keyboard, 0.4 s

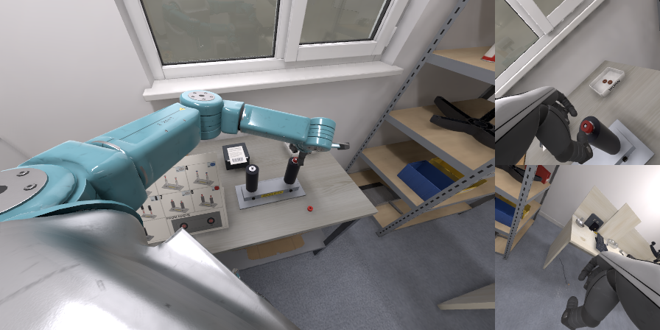R 568 358 59, 0 100 0, 98 0 -20, 22, tips 16 21 106, 17 72 108, 6 44 74. L 180 435 433, 5 100 5, 14 4 -99, 19, tips 16 -22 107, 17 -70 108, 6 -43 67. Base. Head 36 48. Camera 638, 0 74 67, 100 0 0

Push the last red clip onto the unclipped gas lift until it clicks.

L> d33 f15 s44 k1 e9 j1 z3 thumb 1 -1 -1 middle 0 0 4
